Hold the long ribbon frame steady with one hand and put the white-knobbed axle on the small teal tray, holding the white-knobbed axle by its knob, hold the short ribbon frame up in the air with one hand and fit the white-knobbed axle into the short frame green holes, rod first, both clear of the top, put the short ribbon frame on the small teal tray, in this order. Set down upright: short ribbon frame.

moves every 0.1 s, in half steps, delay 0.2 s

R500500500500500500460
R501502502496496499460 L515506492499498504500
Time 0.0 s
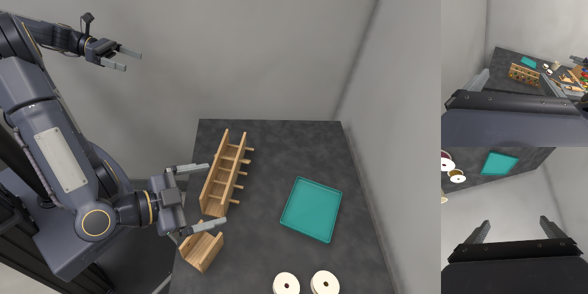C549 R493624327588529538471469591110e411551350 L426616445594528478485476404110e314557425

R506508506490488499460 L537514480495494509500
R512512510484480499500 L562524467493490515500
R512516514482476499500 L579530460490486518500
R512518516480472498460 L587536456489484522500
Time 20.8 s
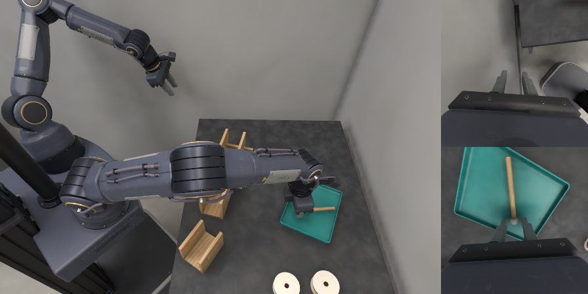C549 R553695352511599501505500400032e487595320 L448662467534593515477523406032e356580473

hold
R498498501500500500468
hold
hold
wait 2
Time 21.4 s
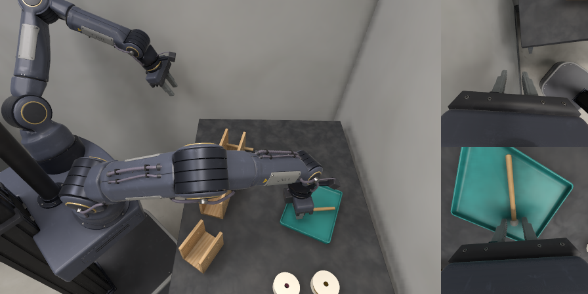C549 R553696352510599501506500400031e487597321 L448662467534593515477523406032e356580473

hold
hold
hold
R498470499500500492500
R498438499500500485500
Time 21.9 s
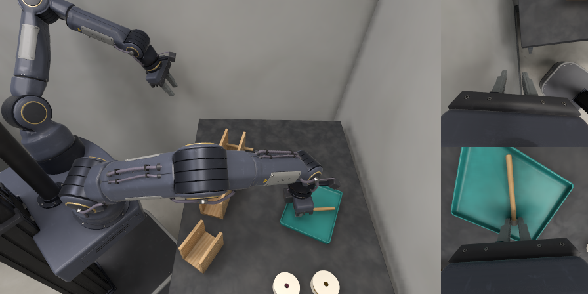C549 R553696352510599501506500400016e487597321 L448662467534593515477523406032e356580473

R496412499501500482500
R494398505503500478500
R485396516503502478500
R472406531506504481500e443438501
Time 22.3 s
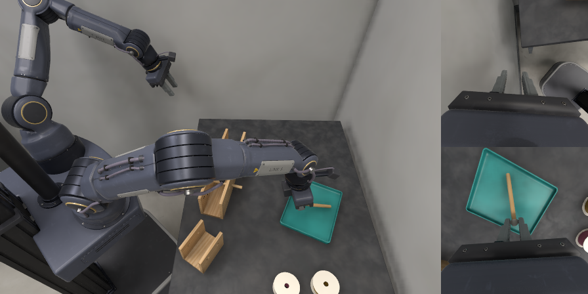C549 R553683352522598502506500400018e482588320 L448662467534593515477523406032e356580473

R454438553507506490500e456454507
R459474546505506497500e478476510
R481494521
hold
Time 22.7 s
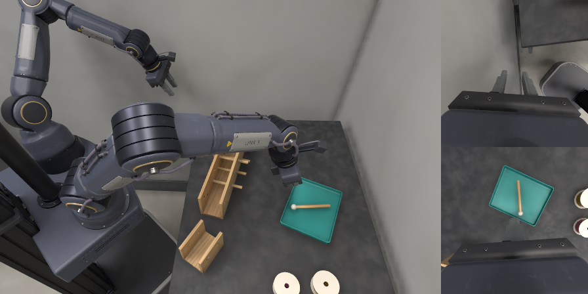C549 R546666360533594505503504400000e469574320 L448662467534593515477523406032e357579473

hold
R500518492500506506526
R505536483498510514500
R510548480496512520500
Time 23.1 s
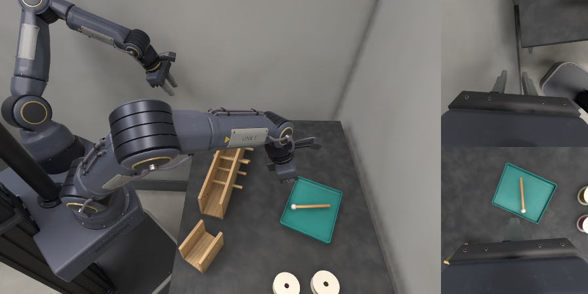C549 R545666361532595504502504400000e468573321 L448662467534593515477523406032e357579473

R510550480498514520500
R508546481499514518500
R505536483498510514500
R504526489499508510500
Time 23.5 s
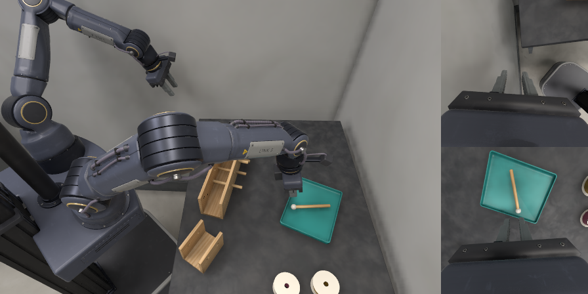C549 R548677357518598500491502400026e476580322 L448662467534593515477523406032e357579473

R501518490498506508500
R500508494
hold
hold
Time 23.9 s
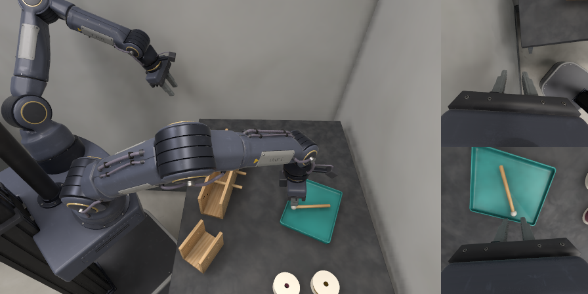C549 R549683355510599498486499401026e482586323 L448662467534593515477523406032e356579473

hold
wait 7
R502516501
R504536501500502500500
R504540501
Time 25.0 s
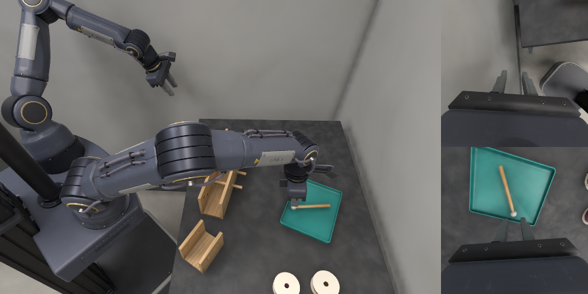C549 R549683355511599498486499401026e482586323 L448662467534593515477523406032e357579473

R504530501
R502524501
R500522500
R498522499e510518495
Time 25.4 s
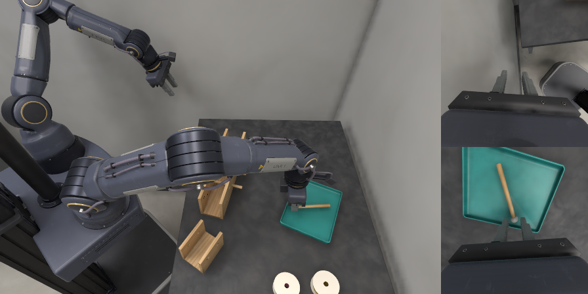C549 R550691355510599498485499401026e485591324 L448662467534593515477523406032e357579473

R500518500e508518494
R498510499e504510499
R498502501e502504501
Re501500502
